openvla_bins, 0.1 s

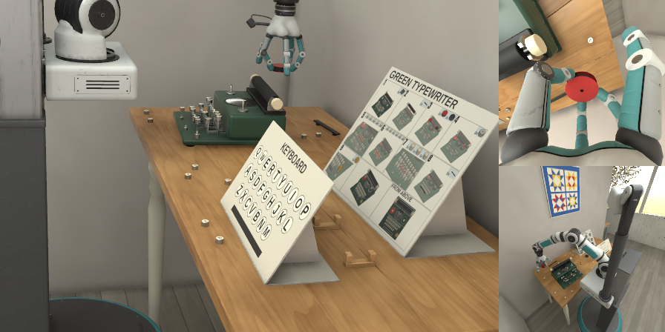R 93 -294 2176, -6 94 33, 91 -9 41, 48, tips 0 -32 146, 89 -29 145, 19 26 146, -19 26 146, -100 -33 140. Base. Camera 580, 7 -94 -33

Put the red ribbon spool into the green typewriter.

111 129 113 128 126 128 54 128 128 128 128 128 128 128 128 128 128 128 128 128 128 128 128 128 128
